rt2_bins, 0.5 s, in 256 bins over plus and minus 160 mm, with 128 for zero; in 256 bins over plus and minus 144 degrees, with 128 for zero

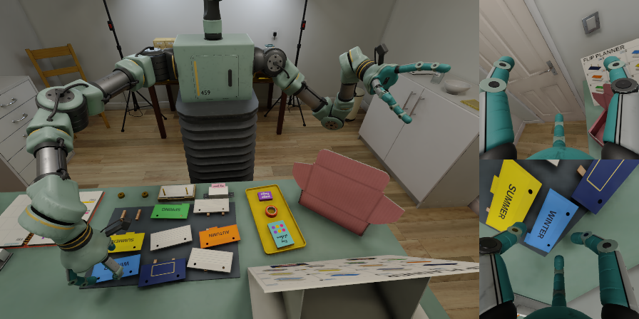R 632 -314 58, 0 0 -100, 100 9 0, 67, tips 0 -64 146, 26 15 147, -26 15 147. L 438 488 394, 98 17 -7, 17 -98 7, 142, tips 0 82 147, 71 -41 147, -71 -41 147. Base. Camera 914 -15 627, -76 10 -64, 12 99 1

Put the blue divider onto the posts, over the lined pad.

0 129 132 101 128 128 128 133 128 127 128 128 128 128 128 128 128 128 128 128 128 128 128 0 128 128 128 128 128 128 128 128 128 128 128 128
